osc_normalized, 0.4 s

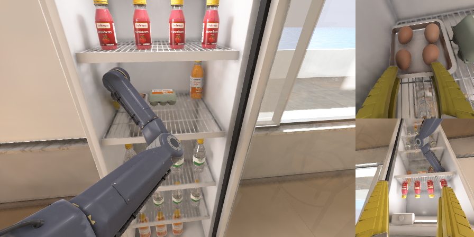R 348 118 523, 59 25 -77, -31 95 7, 110. L 721 590 25, 55 36 -76, 49 -87 -5, 75. Camera 103 35 394, 80 34 -50, 39 -92 0

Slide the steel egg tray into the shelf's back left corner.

[0.000, 0.000, 0.000, 0.000, 0.000, 0.000, -1.00, 0.286, 0.119, 0.007, -0.029, -0.068, -0.001, -0.35]
